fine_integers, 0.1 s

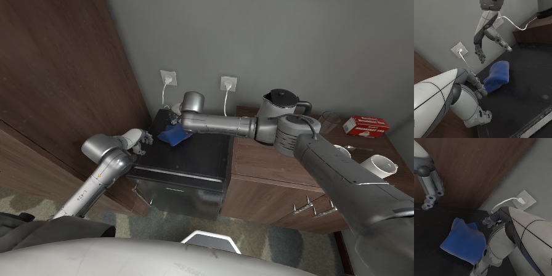R 622 237 847, 3 4 -100, 66 75 5, 104, tips 9 -10 133, 25 112 135, 6 113 135, -11 113 131. L 479 356 828, 17 -1 -99, -98 9 -17, 36, tips 14 -25 134, 25 -77 135, 6 -77 136, -11 -77 131. Base. Head 10 52. Camera 129 15 1415, 60 10 -79, 17 -99 0
62156,23727,84716,10935,29244,731,10370,875,-1002,13306,2486,11230,13490,648,11271,13533,-1135,11313,13133,47909,35596,82778,-20344,22297,-1926,3608,1430,-2459,13402,2495,-7655,13549,634,-7718,13562,-1138,-7718,13109,0,0,0,1705,9075

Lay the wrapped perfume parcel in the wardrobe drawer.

62385,24243,84102,10938,29236,721,10370,877,-993,13308,2491,11221,13493,655,11266,13535,-1140,11305,13136,47905,35620,82776,-20345,22297,-1934,3643,1447,-2460,13404,2497,-7655,13551,633,-7713,13564,-1136,-7717,13177,17,-25,-2,1699,9074
